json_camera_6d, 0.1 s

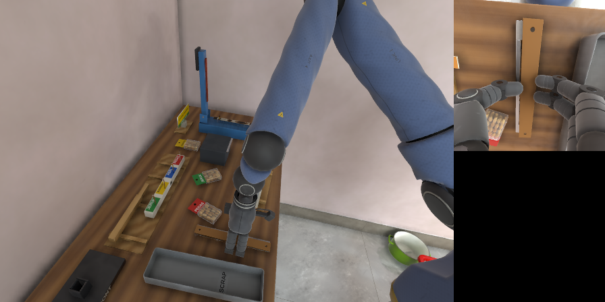R 32 271 727, -8 78 63, -21 60 -77, 18, tips 0 -22 159, 15 19 160, -15 18 160. Base. Camera 679, 7 -78 -62
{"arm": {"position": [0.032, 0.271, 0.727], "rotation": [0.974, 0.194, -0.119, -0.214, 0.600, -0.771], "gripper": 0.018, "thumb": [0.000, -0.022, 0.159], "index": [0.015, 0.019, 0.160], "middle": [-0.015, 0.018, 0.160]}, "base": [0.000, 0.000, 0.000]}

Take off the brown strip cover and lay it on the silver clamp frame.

{"arm": {"position": [0.032, 0.275, 0.730], "rotation": [0.973, 0.196, -0.119, -0.214, 0.599, -0.772], "gripper": 0.004, "thumb": [0.000, -0.019, 0.157], "index": [0.015, 0.016, 0.158], "middle": [-0.015, 0.016, 0.159]}, "base": [0.000, 0.000, 0.000]}
